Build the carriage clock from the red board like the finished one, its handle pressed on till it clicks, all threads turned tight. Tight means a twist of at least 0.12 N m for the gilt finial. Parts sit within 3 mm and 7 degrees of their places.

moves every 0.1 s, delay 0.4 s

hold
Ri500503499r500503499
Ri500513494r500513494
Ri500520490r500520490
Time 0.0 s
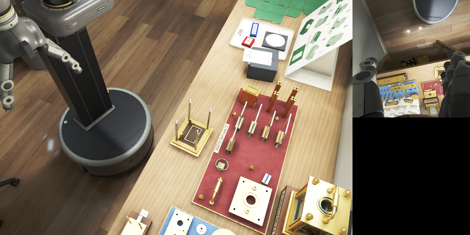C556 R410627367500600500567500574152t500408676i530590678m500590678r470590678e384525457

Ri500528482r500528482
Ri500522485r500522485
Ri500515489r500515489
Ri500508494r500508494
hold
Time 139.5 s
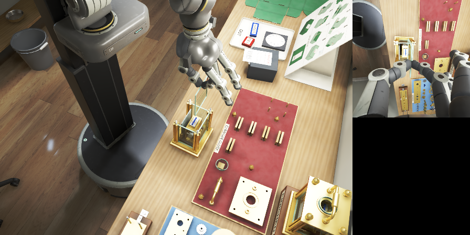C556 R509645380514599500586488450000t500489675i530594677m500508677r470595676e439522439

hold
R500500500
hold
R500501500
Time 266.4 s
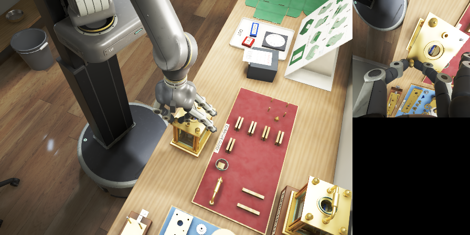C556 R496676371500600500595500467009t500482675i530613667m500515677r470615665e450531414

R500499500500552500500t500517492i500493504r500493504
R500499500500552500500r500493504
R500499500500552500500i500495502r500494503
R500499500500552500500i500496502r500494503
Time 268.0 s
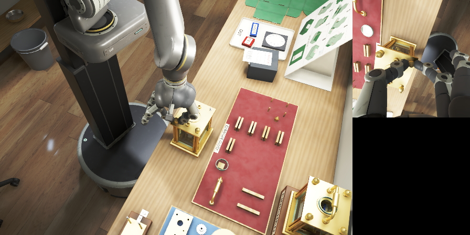C556 R496676370501600500410500543009t500483675i530595676m500515677r470595676e466532427

R500499500500494500500t500497500m500503500
R500500500500475500500t500497500m500503500
R500500500500457500500
R500500500500449500500i500508496r500509496
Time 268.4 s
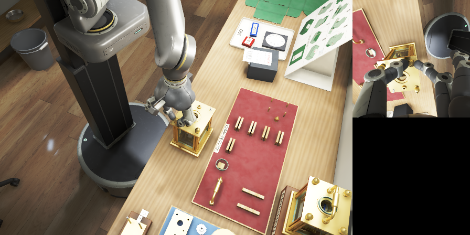C556 R496676371500600500427500568013t500481675i530595676m500517678r470595676e468532429

R500500500500448500500t500498500i500517491m500501500r500517491
R500500500500448500500i500519489m500501500r500520488
R500500500500449499500i500515490r500519487
R500500500500449499500i500510492m500501500r500513490
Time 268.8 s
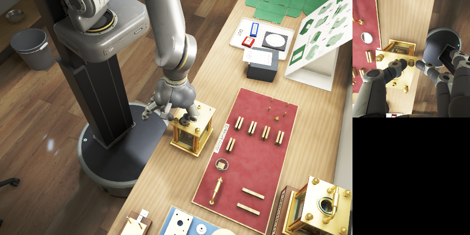C556 R496676371500600500402500518019t500478676i530596676m500520678r470596676e465532426

R499499500500448500500i500510492r500509493
R500499500500448500500i500508493r500505496
R500500500500449500500i500506495r500503497
R500500500500449500500
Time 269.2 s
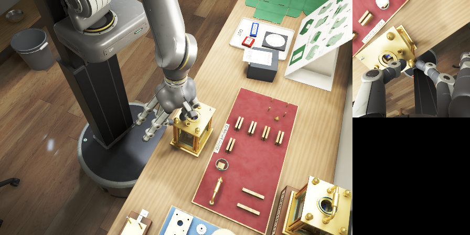C556 R496676371500600500418500442021t500477676i530616664m500521678r470619662e461531423

R500500500500449500500r500502498
R500500500500449500500
R500500500500449500500
R499500500500449500500
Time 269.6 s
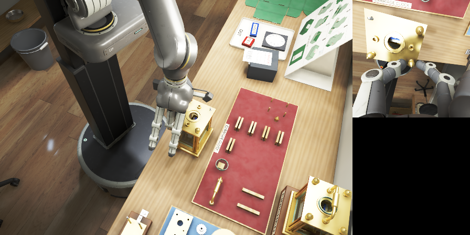C556 R496676371500600500485500401022t500477676i530624657m500521678r470622660e457530420

R499500500500449500500
R500500500500449500500
R500500500500449500500
R500500500500448500500e489501490
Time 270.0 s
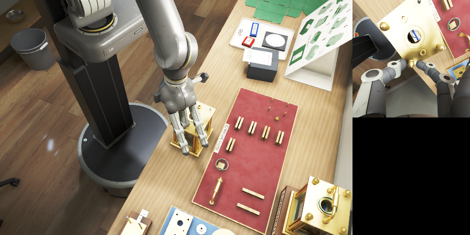C556 R496676371500600500552500415022t500477676i530625657m500521678r470623659e454530418

R500500500500451500500t500503500m500496500r500502498
R500500499500467500500t500504500m500495500
R500500500500484500500t500504500m500495500
Rt500504500m500495500r500502498
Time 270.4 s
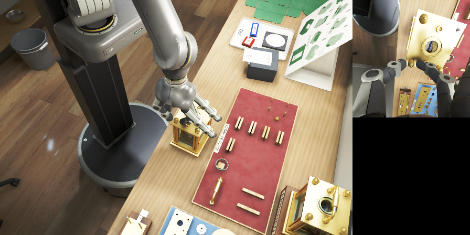C556 R496676371500600500599500488022t500477676i530625657m500521678r470623659e449531413

Rt500499500m500495500
R500500500500500500500t500502499m500495498
Rt500509496i500497503m500485493r500499500
R500500500500504500500t500517493i500493506m500476487r500496503
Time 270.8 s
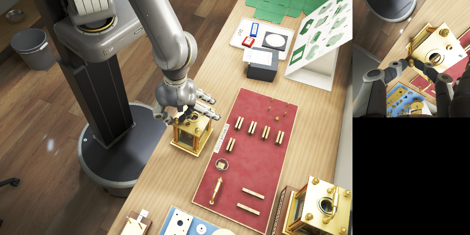C556 R496676371501600500598500521014t500480676i530625657m500517678r470622659e447531412

R499499500501523500500t500519492i500493506m500473486r500493506
R499499500501542500500i500492506r500494505
R500499500500551500500t500517493i500492506r500495503
R500498500500553500500i500492506r500496503
R500499500500552500500i500492505r500497502
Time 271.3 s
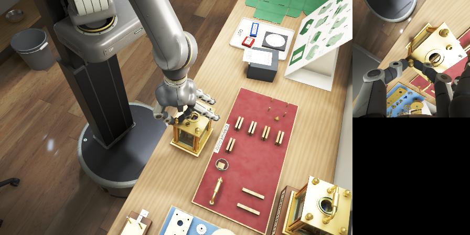C556 R496676371501600500598500518010t500481675i530622659m500514677r470618663e448531412

R500499501500552500500i500492505
R500498501500552500500i500492505
R500499501500552500500i500492505
R500499501500552500500r500499501
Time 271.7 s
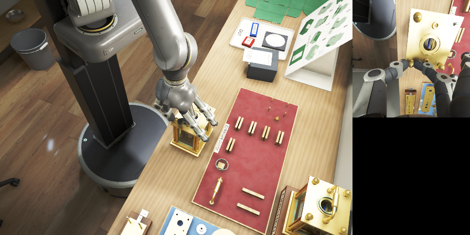C556 R496676370500600500580500440009t500482675i530612667m500515677r470607671e452531415

R500499501500552500500
R500499501500552500500
R500499501500552500500r500500499
R500499501500552500500
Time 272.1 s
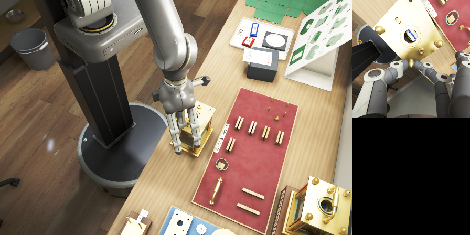C556 R496676370500600500522500402009t500482675i530603673m500515677r470608670e455530418

R501498501500552500500
R501498501500552500500
R501499500500552500500
R501499500500552501500e507501507
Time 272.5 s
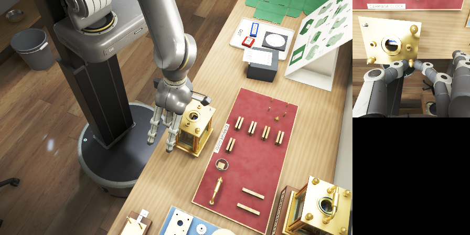C556 R496676370500600500436501423009t500482675i530600675m500515677r470605672e460531422

R501499500500552501500
R500499500500552500500
R501498500500548500500t500512495m500479490r500505497
R501498500500532500500t500504498m500493497r500502499
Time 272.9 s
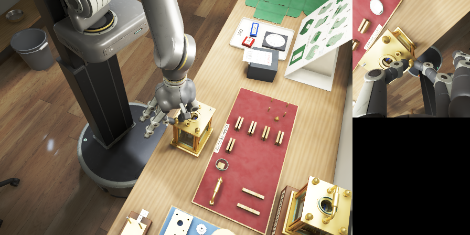C556 R496676370500600500400500493009t500482675i530600675m500515678r470602674e464531425

R500499500500515500500t500499500m500501500r500501500
R500499500500503500500t500498500m500501500
R500499501500493500500t500497500m500502500
R500500501500475500500t500497500m500502500r500498501
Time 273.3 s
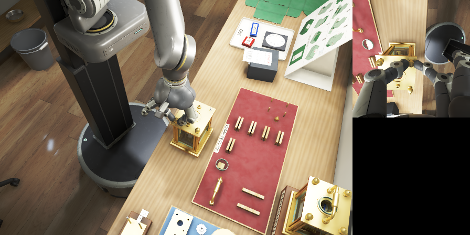C556 R496676371500600500418500558010t500482675i530600675m500515678r470602674e467532428

R500500500500457500500t500497500i500505497m500503499r500503498
R500500499500449500500i500509494m500503500r500508495
R500500500500448500500i500514491r500514490
R500500500500449500500t500499501i500515490r500513491
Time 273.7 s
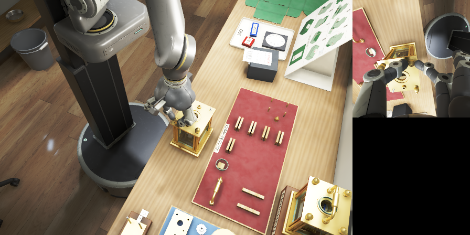C556 R496676371501600500421500561015t500480675i530600675m500518678r470603674e467532428

R500500500500449500500t500499501i500515489r500511492
R499500500500448500500i500511491r500510492
R499499500500448499500r500507494
R500499500500449499500
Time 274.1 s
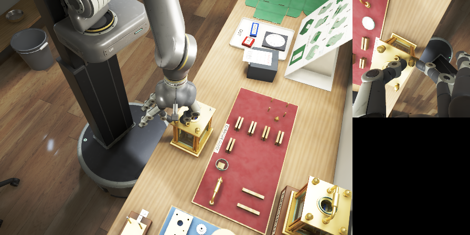C556 R496676371500600500401500488020t500478675i530610668m500521678r470611668e462531424

R500500500500449500500i500502498
R500500500500449500500
R500500500500449500500r500501499
R500500500500449500500
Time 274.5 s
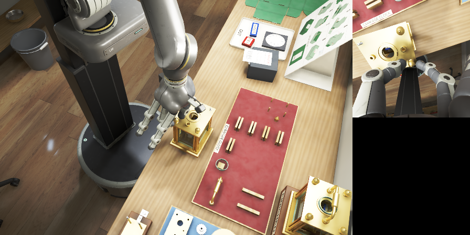C556 R496676370500600500440500420021t500477676i530623658m500521678r470623659e458531421

R500500500500449500500
R500500500500449500500
R499500500500449500500
R499500500500449500500
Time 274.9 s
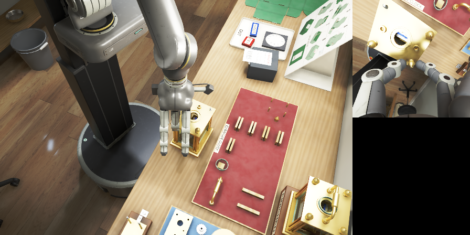C556 R496676371500600500505500400021t500477676i530624657m500521678r470624658e456530419

R500500500500449500500
R500500500500448500500
R500500500500452500500t500504500m500496500
R500500500500467500500t500505500m500495500
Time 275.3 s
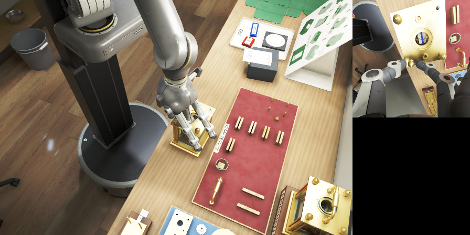C556 R496676371500600500581500441021t500477676i530624657m500521678r470623658e451531415

R500500500500484500500t500505500
R500500500500494500500t500505500m500495500
Rt500501500m500499500
Rt500507497i500497503m500489496r500499500
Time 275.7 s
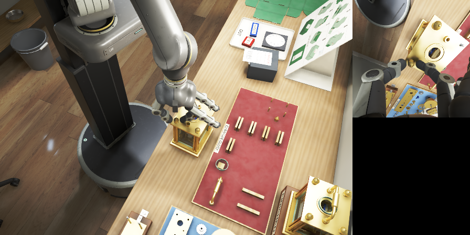C556 R496676371500600500599500512019t500478676i530624657m500520678r470623658e448531413

Rt500514494i500493506m500479490r500496503
R500500500500504500500t500519491i500493506m500472485r500493506
R500499500500523500500i500492506m500473487r500493505
R500499500500543500500i500492506m500473487r500494504
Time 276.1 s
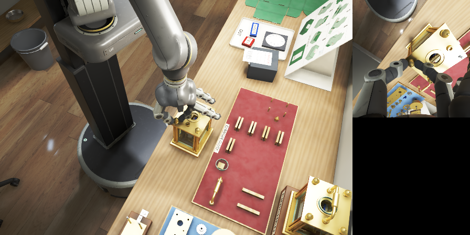C556 R496676371500600500598500521013t500481676i530624657m500517679r470623658e448531412

R500499500500551500500t500518492i500492506r500495504e506499505
R500499500500552500500i500492505r500492505
R500499500500552500500i500492505r500492505
R500499500500552500500i500492505r500495503
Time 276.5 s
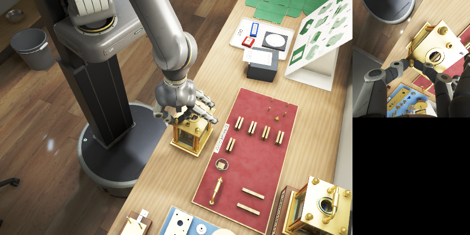C556 R496676371500600500600500497009t500482675i530616664m500515677r470613666e450531414

R500499500500552500500i500492505r500496502
R500499500500552500500i500492504r500496502
R500499500500552500500
R500499500500552500500i500496502r500496502
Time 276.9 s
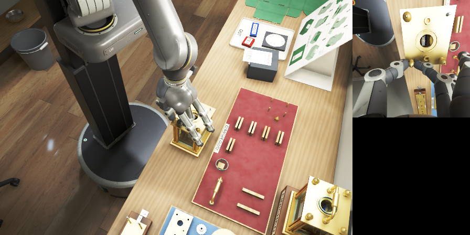C556 R496676371500600500567500425009t500482675i530607670m500515677r470605672e453531416

R500499500500552500500i500496502
R500499501500552500500
R500499501500552500500r500497501
R500499500500552500500
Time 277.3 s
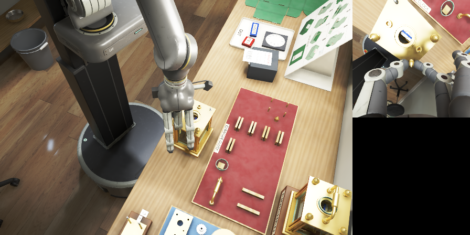C556 R496676370500600500492500400009t500482675i530598675m500515677r470601674e457531419

R500499500500552500500
R500499501500552500500m500472486r500498501
R500499501500552501500
R500499500500552501500
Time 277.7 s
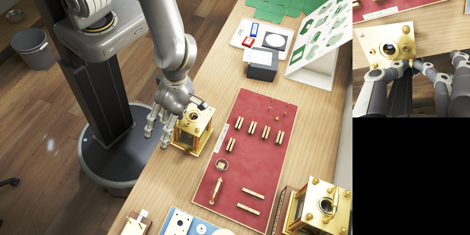C556 R496676370500600501422501437009t500483675i530595676m500515677r470597675e461531423

R500499500500552500500e508501508
R500498501500549500500t500513495m500479491
R500499500500532500500t500505498m500492497
R501499500500514501500t500499500m500501500
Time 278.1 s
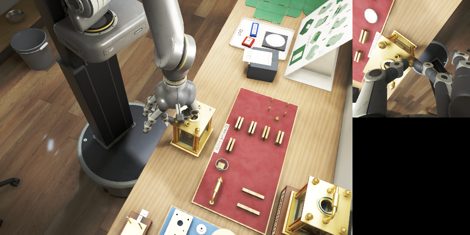C556 R496676370500600501401500513009t500483675i530595677m500515677r470595676e466532426

R500499501500503501500t500498500m500502500
R500499500500494500500t500497500m500503500
R500500500500475500500t500497500
R500500500500457500500
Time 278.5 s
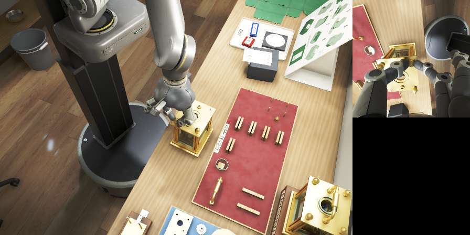C556 R496676370501600500424500565010t500482675i530595677m500516678r470595676e468532429

R500500500500449500500t500498500i500509496m500502500r500509496
R499500500500448499500t500498500i500517491r500517491
R499500500500448499500i500520487r500520487
R500500500500449500500i500518488m500501500r500517488
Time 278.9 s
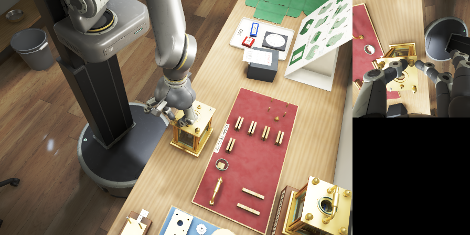C556 R496676371500600500412500547017t500479676i530595677m500519678r470595676e466532427

R500500500500449500500i500512491r500512491
R500499500500449500500i500509493r500510493
R500499500500448500500i500504496r500506495
R500500500500448500500i500505496
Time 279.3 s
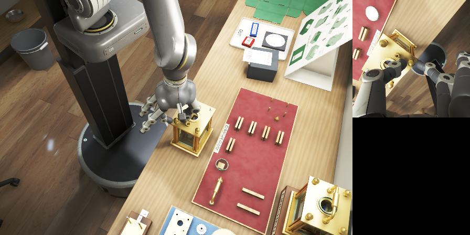C556 R496676371500600500405500468020t500477676i530611667m500521678r470612667e462531424

R500500500500449500500i500505496r500501498
R500500500500449500500r500504496
R500500500500449500500
R500500500500449500500r500505496
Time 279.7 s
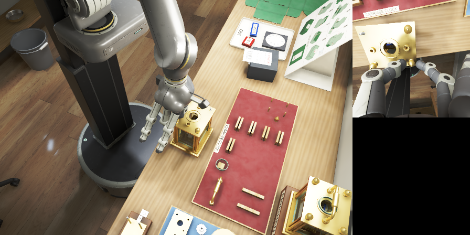C556 R496676371500600500457500410021t500477676i530620661m500521678r470623659e458531421

R500500500501449500500r500505496
R499500500501449500500e488501490
R499500500500449500500r500501499
R499500500500449500500
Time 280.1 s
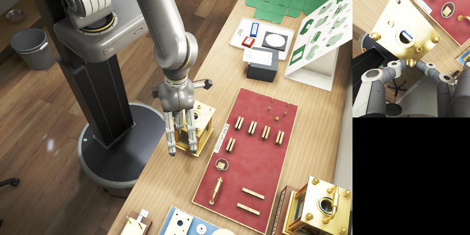C556 R496676371500600500534500406021t500477676i530623658m500521678r470621660e454530418

R500500500500449500500
R501500500500452500500t500504500m500496500r500501499
R500500500500467500500m500495500
R500500499500484500500t500504500m500495500
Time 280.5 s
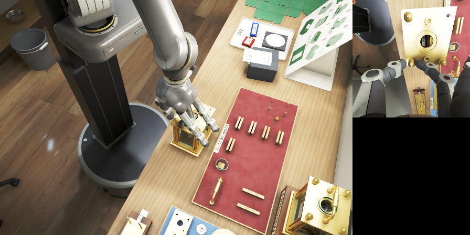C556 R496676371500600500591500459021t500477676i530623658m500521678r470624658e450531414

R500500500500494500500t500504500m500495500
Rt500499500m500499500
Rt500506498i500500499m500489496r500500499
Rt500513494i500496503m500479490r500496503
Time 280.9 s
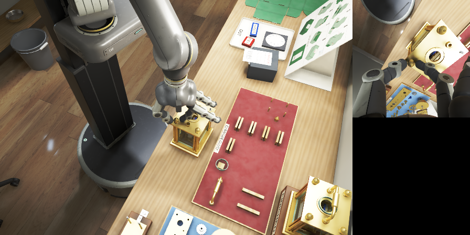C556 R496676371500600500598500518015t500480676i530623659m500518678r470623658e448531412

R500500500500504500500t500519492i500493506m500472486r500493506
R500499500500523500500i500493506r500493506
R500499500500543500500i500494504m500473487r500494504
R500499500500551500500i500495504r500495504
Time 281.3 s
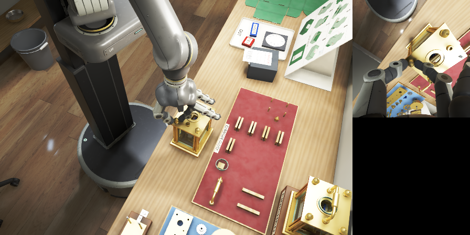C556 R496676371500600500598500521013t500480676i530623659m500516678r470623659e447531412

R500499500500552500500i500496503r500496503
R500499500500552500500i500494504r500494504
R500499500500552500500i500497502r500497502
R500499500500552500500
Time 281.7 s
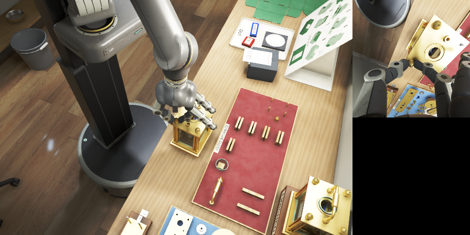C556 R496676371500600500597500476009t500482675i530611668m500515677r470611668e450531414

R500499501500552500500i500499500r500499500
R500499501500552500500
R500499501500552500500i500498501r500498501
R500499501500552500500i500495502r500496502
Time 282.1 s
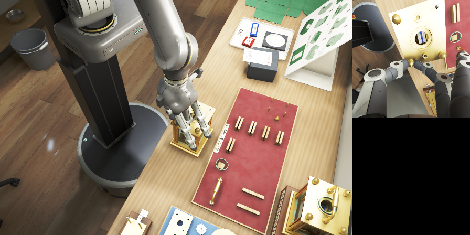C556 R496676370500600500558500419009t500482675i530607671m500515677r470607671e453531416

R500499501500552500500i500495503r500495503
R500500501499552500500
R500500501499552500500i500495502m500472486r500496502
R500499501500552500500i500497501r500498501
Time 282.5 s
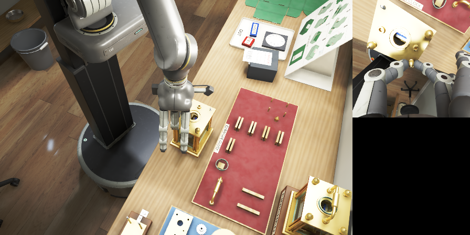C556 R496676370500600501482501402009t500483675i530605671m500515678r470605672e457531419

R500499500501552500500
R500500500500552500500i500497501r500499500
R501500501500552501500
R501499501500551501500e509501507
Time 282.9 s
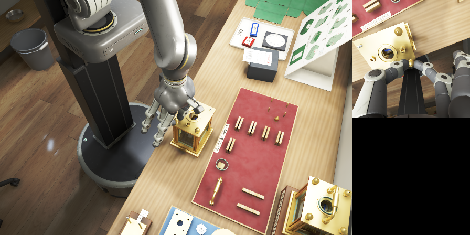C556 R496676370500600500416500446009t500483675i530600674m500515678r470600674e461531423

R500499500500549500500t500512495m500479490r500499500
R500499500500533500500t500504498i500501500m500492497
R501499500500514500500t500499500m500501500r500501500
R501500500500502500500t500498500m500502500r500501500
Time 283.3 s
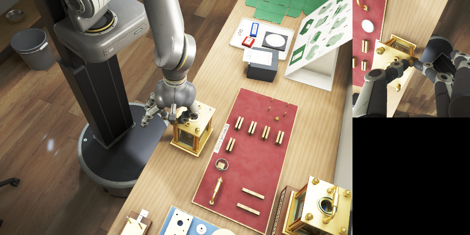C556 R496676370500600500406500533009t500483675i530595676m500515678r470598675e466532427

R500500501500493500500t500497500m500502500
R500500501500475500500t500496500m500502499
R499500500500457500500
R499500499500449500500t500498500i500507496m500503500r500506497
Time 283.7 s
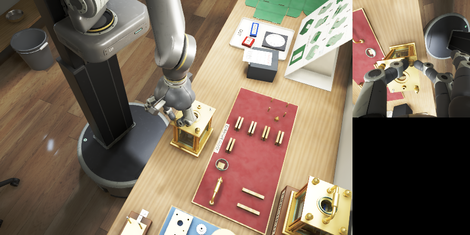C556 R496676370500600500427500568012t500482675i530596676m500517678r470598675e468532429

R500500499500448500500i500516491r500516490
R501500500500449500500t500499501i500518489r500520487
R500500500500449500500i500518488r500518487
R499499500500449500500i500514490r500512491
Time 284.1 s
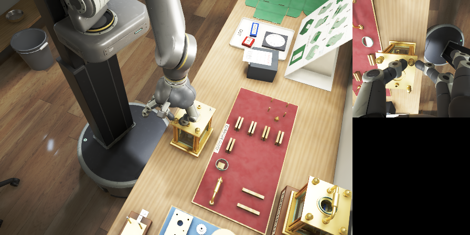C556 R496676371500600500404500528018t500478675i530596676m500519677r470598675e464531426

R500499500500449500500t500499500i500510492r500507494
R500500500500448499500
R500500500500448500500i500503497r500502498
R499500500500449500500
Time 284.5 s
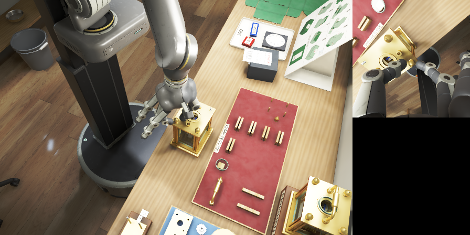C556 R496676370500600500413500451021t500477676i530616664m500521678r470619662e460531423

R500500500500449500500
R500500500500449500500
R500500500500449500500
R500500500500449500500
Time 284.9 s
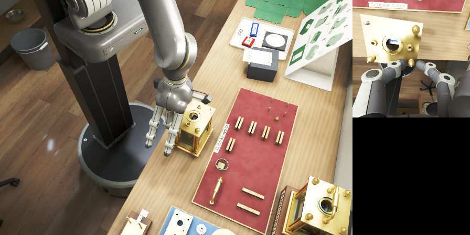C556 R496676370500600500466500406022t500476676i530623658m500521678r470624658e457530420

R500500500500449500500
R500500500500449500500
R499500500500449500500
R499500500500449500500
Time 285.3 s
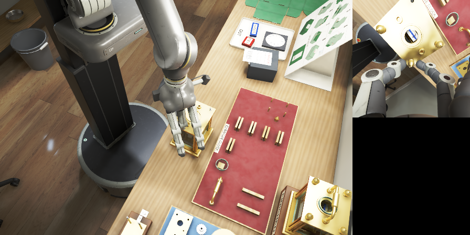C556 R496676371500600500552499415022t500476676i530624657m500521678r470624657e453530417

R500500500500452500500t500504500m500496500
R500500500500467501500t500505500m500495500
R500499500500484501500
R501500500500494500500t500505500m500495500
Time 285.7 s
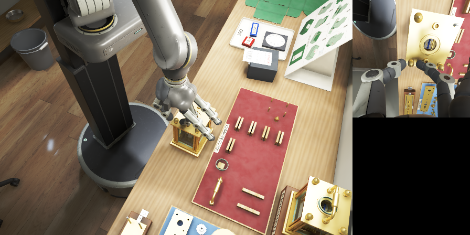C556 R496676371501600500595499468022t500476676i530625657m500521678r470624657e450531414

R500500500t500505500m500495500
Rt500501500m500499500
Rt500507497i500497503m500489495r500497502
R500500500500504500500t500513494i500493506m500478490r500493506
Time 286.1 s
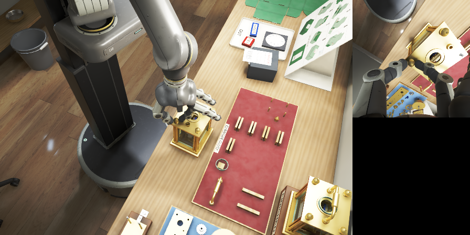C556 R496676371500600500598500520015t500480676i530625657m500518678r470624657e448531412

R500500500501523500500t500518491i500493506m500471485r500493506
R500500500501543500500i500492506m500472486r500492506
R500500500500551500500t500518492i500492506m500472486r500492506
R500500500499552500500i500492506r500492506
